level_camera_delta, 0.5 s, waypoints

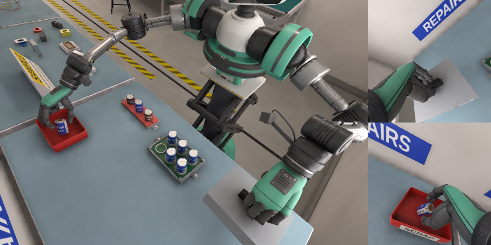R -396 562 460, 1 95 -31, -75 -20 -63, 44, tips 16 17 124, 24 76 125, 7 76 126, -10 42 57, -22 41 53. L 209 445 158, 1 100 0, 72 -1 69, 11, tips 14 -31 124, 21 -57 125, 4 -58 125, -12 -58 122, -28 -54 109. Base. Camera 1453, 8 74 67, 99 -10 0

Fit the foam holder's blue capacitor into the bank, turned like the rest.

R545443523506484503503t499499500i500502500m500502500r500497506l501498505 L500499500500500500489t502482494i499510496m500504498r501502499l500500500 B500500500
